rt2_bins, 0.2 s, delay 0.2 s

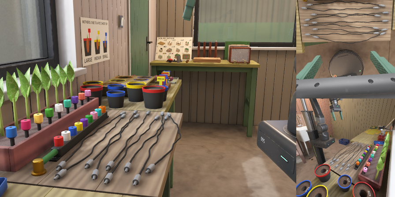R 394 -102 361, 24 -4 -97, -15 -99 1, 110. Base. Camera 522 716 314, -2 -98 -22, -100 2 0

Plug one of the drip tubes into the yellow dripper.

0 128 128 117 128 128 128 0 128 128 128
